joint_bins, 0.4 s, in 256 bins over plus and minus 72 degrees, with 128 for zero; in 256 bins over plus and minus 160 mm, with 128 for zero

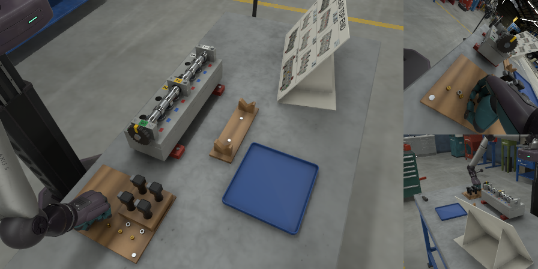R joints 33 86 -6 59 -139 -65 28, 491 -210 866, 0 0 -100, 1 100 0, 0, tips 18 36 106, 19 57 107, 7 43 66, -10 41 58, -22 41 53. Torso joints 924. Base. Camera 909 -358 1568, -33 56 -76, 89 45 -5

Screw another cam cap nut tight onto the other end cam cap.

127 106 128 145 126 124 131 1 128 128 128 128 128 128 128 128 128 127 129 127 128 128 128 128 128 128 128
